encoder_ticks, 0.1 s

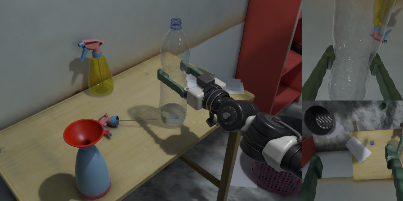R joints 166 -1 -95 95 -78 44 -171, 432 36 1189, 0 0 -100, 0 100 0, 124. L joints 19 28 -11 111 2 -5 24, 630 301 883, 96 -26 -3, 26 97 0, 66. Torso joints 406. Camera 171 915 1369, 53 -59 -61, -75 -66 -2
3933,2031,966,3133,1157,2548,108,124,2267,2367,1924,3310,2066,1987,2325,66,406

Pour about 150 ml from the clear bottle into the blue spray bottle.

3933,2032,967,3134,1157,2548,109,124,2266,2377,1933,3340,2059,1955,2343,61,406
